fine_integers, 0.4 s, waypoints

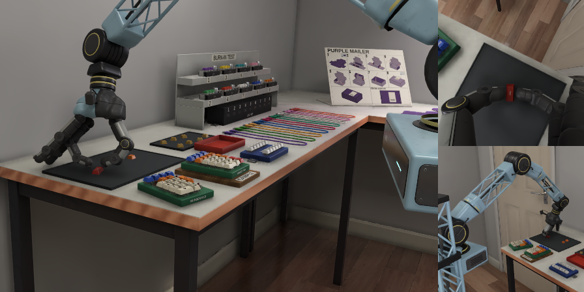R 795 -84 17, -8 36 -93, 99 15 -2, 18, tips 0 -22 157, 30 122 159, 0 19 160, -30 125 157. Camera 286 900 340, 21 -95 -24, -97 -23 4
79473,-8393,1744,-18434,-21316,-3289,1774,0,-2188,15732,3034,12217,15930,0,1915,16049,-3034,12450,15698

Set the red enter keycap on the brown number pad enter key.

79502,-8421,256,-18494,-21269,-3305,1771,0,-2176,15736,3034,12521,15630,0,1926,16041,-3034,12452,15695
